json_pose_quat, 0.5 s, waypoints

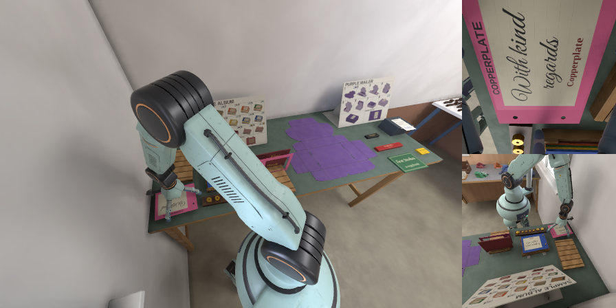R 425 122 28, 0 0 -100, 55 -84 0, 142, tips 0 -98 136, 86 50 136, -86 50 136. Base. Head -43 50. Camera 27 157 731, 47 -45 -76, -69 -73 0
{"arm": {"position": [0.425, 0.122, 0.028], "rotation": [0.001, 0.958, 0.286, -0.002], "gripper": 0.142, "thumb": [0.000, -0.098, 0.136], "index": [0.086, 0.050, 0.136], "middle": [-0.086, 0.050, 0.136]}, "base": [0.000, 0.000, 0.000], "head": [-0.757, 0.865]}

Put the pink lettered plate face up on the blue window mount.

{"arm": {"position": [0.425, 0.123, 0.019], "rotation": [0.003, 0.958, 0.286, -0.002], "thumb": [0.000, -0.088, 0.142], "index": [0.072, 0.041, 0.144], "middle": [-0.074, 0.042, 0.143]}, "head": [-0.755, 0.865]}
